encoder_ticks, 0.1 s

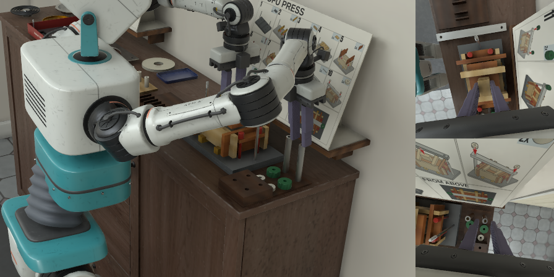R joints 125 44 -112 91 -71 87 -143, 518 -253 131, 15 1 -99, 9 -100 1, 32. L joints 120 4 -101 75 -60 90 -17, 454 -24 132, 0 0 -100, 100 9 0, 29. Torso joints 356. Base. Camera -438 -1458 913, 44 77 -46, 88 -48 5
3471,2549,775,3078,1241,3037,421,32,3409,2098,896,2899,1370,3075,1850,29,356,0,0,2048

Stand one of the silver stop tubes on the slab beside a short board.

3447,2558,770,3092,1221,3006,427,32,3404,2100,893,2905,1366,3069,1852,0,356,0,0,2048
